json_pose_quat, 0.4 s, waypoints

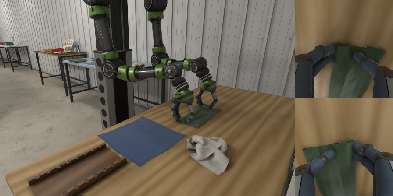R 542 -100 877, -1 0 -100, -100 0 1, 36, tips 0 -27 145, 12 26 146, -12 25 146. L 541 138 877, -1 -1 -100, 100 7 -1, 37, tips 0 28 145, 12 -26 146, -12 -26 146. Base. Camera 980 -808 1279, -65 68 -34, 73 69 -1
{"right": {"position": [0.542, -0.100, 0.877], "rotation": [0.005, 0.707, -0.707, -0.003], "gripper": 0.036, "thumb": [0.000, -0.027, 0.145], "index": [0.012, 0.026, 0.146], "middle": [-0.012, 0.025, 0.146]}, "left": {"position": [0.541, 0.138, 0.877], "rotation": [0.002, -0.682, -0.731, 0.006], "gripper": 0.037, "thumb": [0.000, 0.028, 0.145], "index": [0.012, -0.026, 0.146], "middle": [-0.012, -0.026, 0.146]}, "base": [0.000, 0.000, 0.000]}

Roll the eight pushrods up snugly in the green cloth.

{"right": {"position": [0.541, -0.100, 0.875], "rotation": [0.008, 0.707, -0.707, -0.006], "gripper": 0.024, "thumb": [0.000, -0.021, 0.145], "index": [0.012, 0.019, 0.146], "middle": [-0.012, 0.018, 0.147]}, "left": {"position": [0.540, 0.138, 0.875], "rotation": [0.005, -0.682, -0.731, 0.008], "gripper": 0.024, "thumb": [0.000, 0.022, 0.145], "index": [0.012, -0.018, 0.147], "middle": [-0.012, -0.019, 0.146]}}
